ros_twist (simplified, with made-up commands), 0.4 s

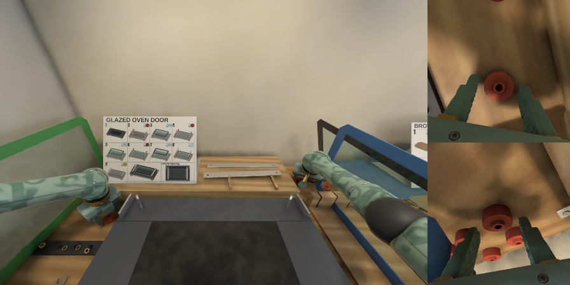R 735 -453 21, 46 -24 -86, 47 88 0, 50. L 531 415 21, 12 21 -97, 87 -49 0, 50. Base. Head 0 30. Camera 192 0 545, 87 0 -50, 0 -100 0

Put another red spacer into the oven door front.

right_twist: {linear: {x: -0.001, y: -0.002, z: -0.030}, angular: {x: 0.00, y: 0.00, z: 0.00}}
right_gripper: {position: 0.050}
left_twist: {linear: {x: -0.001, y: 0.000, z: -0.031}, angular: {x: 0.00, y: 0.00, z: 0.00}}
left_gripper: {position: 0.050}
cmd_vel: {linear: {x: 0.000, y: 0.000}, angular: {z: 0.000}}
head: {pan: 0.00, tilt: 0.00}
